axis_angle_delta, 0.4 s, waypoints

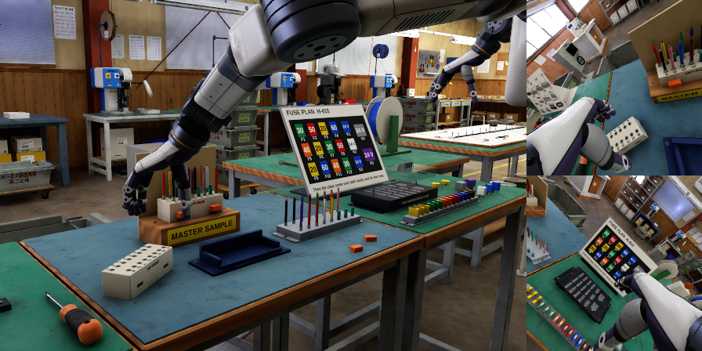R 356 -471 322, 0 0 -100, 100 0 0, 96, tips 15 -12 123, 21 106 124, 4 106 125, -13 107 122, -28 104 102. L 630 385 129, 0 0 -100, -96 -30 0, 80, tips 15 1 125, 21 -94 125, 4 -95 125, -12 -95 122, -28 -95 106. Base. Camera -24 963 372, 58 -79 -20, -80 -59 2

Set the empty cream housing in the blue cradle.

right position: 0.0 0.0 0.0
left position: 0.9 4.6 -5.1; rotation: 0.14 -0.20 0.97 2.1; gripper: 8.0; thumb: 0.0 0.0 0.0; index: 0.0 0.0 0.0; middle: 0.0 0.0 -0.1; ring: 0.0 0.0 0.0; little: 0.0 0.0 0.0
base: 0.0 0.0 0.0
